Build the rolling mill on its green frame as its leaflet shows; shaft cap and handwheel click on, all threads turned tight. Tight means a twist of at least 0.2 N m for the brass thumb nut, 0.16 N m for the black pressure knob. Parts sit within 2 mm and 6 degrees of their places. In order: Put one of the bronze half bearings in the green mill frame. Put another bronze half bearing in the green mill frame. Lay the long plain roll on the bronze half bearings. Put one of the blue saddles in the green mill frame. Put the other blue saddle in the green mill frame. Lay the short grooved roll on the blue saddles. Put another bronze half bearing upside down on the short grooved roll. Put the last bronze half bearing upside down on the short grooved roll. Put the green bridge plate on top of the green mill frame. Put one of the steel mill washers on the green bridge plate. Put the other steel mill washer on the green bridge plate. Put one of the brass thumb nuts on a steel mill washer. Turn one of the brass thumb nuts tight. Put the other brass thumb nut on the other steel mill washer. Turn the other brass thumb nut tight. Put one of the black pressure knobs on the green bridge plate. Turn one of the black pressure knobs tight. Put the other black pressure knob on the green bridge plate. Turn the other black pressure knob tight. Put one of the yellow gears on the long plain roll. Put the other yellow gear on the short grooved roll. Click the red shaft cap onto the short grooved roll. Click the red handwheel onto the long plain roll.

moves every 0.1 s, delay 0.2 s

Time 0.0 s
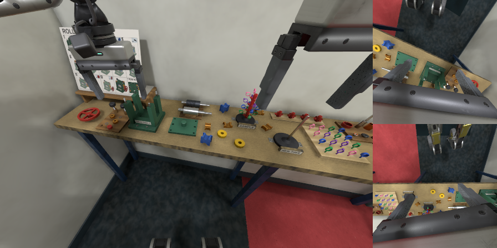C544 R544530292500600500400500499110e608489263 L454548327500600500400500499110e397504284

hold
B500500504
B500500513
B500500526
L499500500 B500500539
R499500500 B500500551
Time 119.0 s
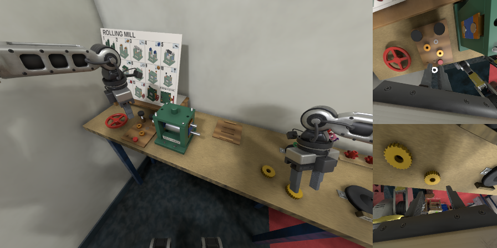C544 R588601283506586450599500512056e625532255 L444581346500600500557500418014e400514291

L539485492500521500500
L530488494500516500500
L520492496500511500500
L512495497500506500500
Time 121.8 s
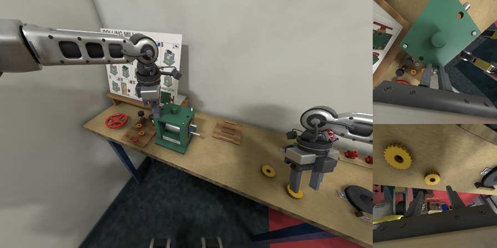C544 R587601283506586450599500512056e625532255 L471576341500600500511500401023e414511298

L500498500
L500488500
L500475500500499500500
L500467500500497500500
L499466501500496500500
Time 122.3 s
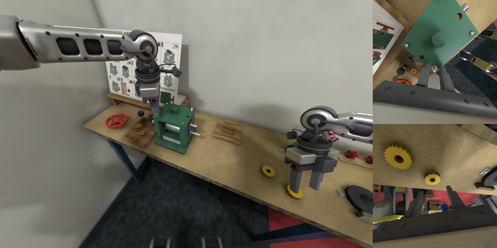C544 R587601283506586450599500512056e625532255 L471573341500600500511500401023e414510298

L494477505500496500500
L489493509500495500500
L481516514499494500500
L475535519500494500500
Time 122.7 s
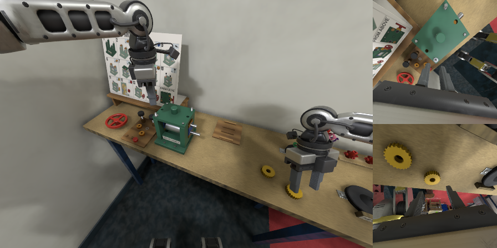C544 R587601283506586450599500512056e625532255 L470561342500600500517500401023e414506296

L471546523500494500500
L470550523500494500500e494525504
L474553520500493500500e497525504
L479554516501493500500e500525505
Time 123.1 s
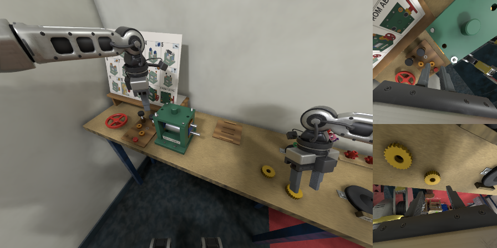C544 R587601283506586450599500512056e625532255 L459576350500600500526500403023e411512297

L487548510501495500500
L493539505500496500500
L498526503500497500500
L500515501
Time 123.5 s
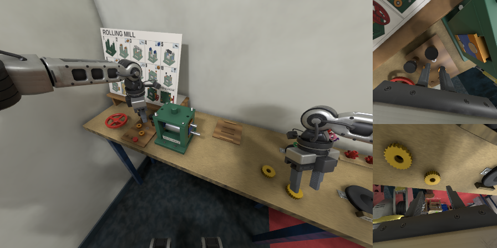C544 R587601283506586450599500512056e625532255 L451597356500600500534500406023e411523299

L500507500501499500500
hold
hold
L500500500
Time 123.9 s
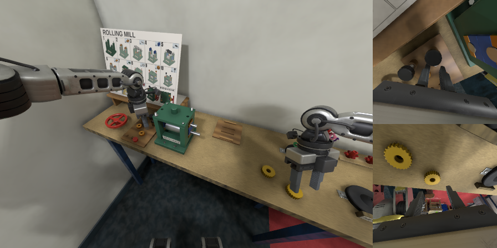C544 R587601283506586450599500512056e625532255 L451603357500600500537500407023e412527300

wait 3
L500510500
L500518499
L500519499
L500513499
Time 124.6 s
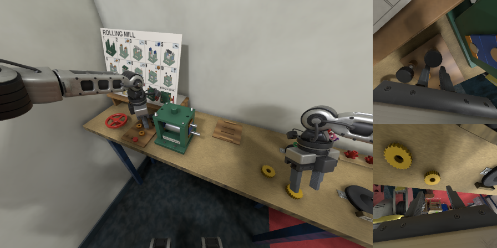C544 R587601283506586450599500512056e625532255 L451606357500600500537500407023e412528300

L500507500
L500502500500500500489
L500502500
hold
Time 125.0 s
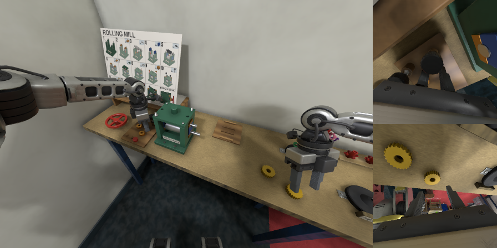C544 R587601283506587450599500512056e625532255 L451610356500600500537500407018e413531300

hold
L500490500500500500496
L500475500
L500457500
L501447500
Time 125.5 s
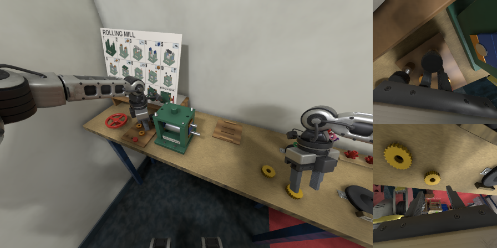C544 R587601283506586450599500512056e625532255 L451607356500600500536500407015e412530300

L504441500
L511441498e505469497
L525448496
L540459494
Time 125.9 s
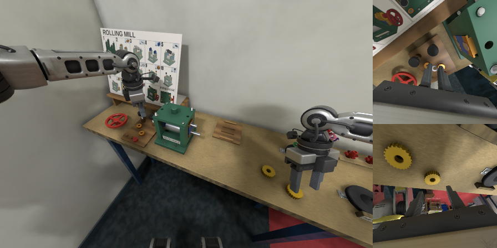C544 R587601283506586450599500512056e625532255 L452585356500600501537500407015e410520298

L551472492
L557481491
L559486491
L559488491
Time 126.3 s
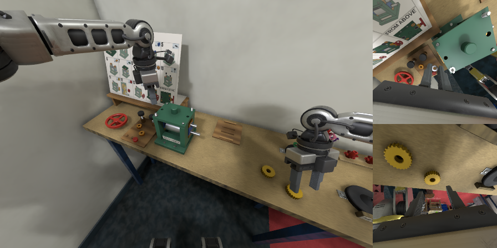C544 R587601283506586450599500512056e625532255 L470569353500600500537500407015e419511300

L554490492
L548493493
L536503494
L524513496
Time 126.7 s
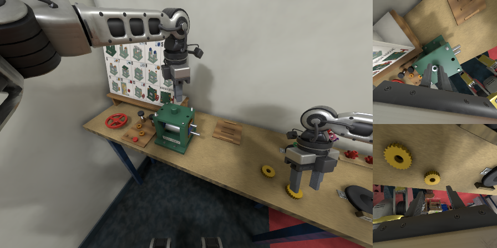C544 R587601283506586450599500512056e625532255 L494564350500600500537500407015e436508303

L512515499
L504511500
L500506500
L499503500
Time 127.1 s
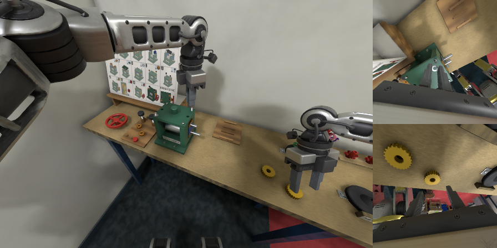C544 R587601283506586450599500512056e625532255 L503568348500600500537500407015e446511304

hold
hold
L500500500
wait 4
L503505501
L506509502
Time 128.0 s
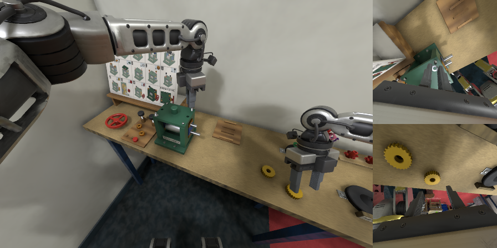C544 R587601283506586450599500512056e625532255 L503570348500600500537500407015e446511304

L505510502
L502508501
L500505500
hold
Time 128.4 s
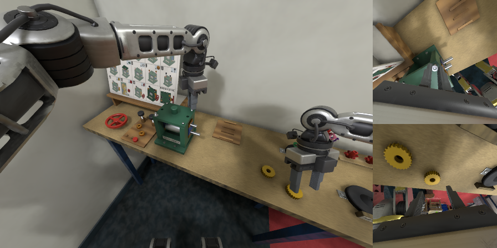C544 R587601283506586450599500512056e625532255 L504573349500600500536500407015e447513304

hold
L500504500
L500507500
L500506500
L500503500500500500510
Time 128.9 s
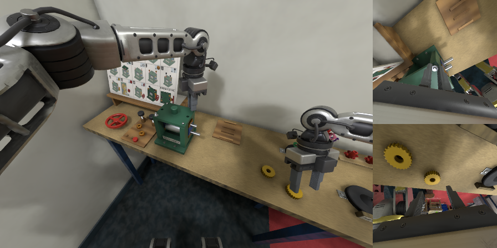C544 R587601283506586450599500512056e625532255 L504574349500600500537500407015e447514305

L500501500500500500508
hold
hold
L500498500
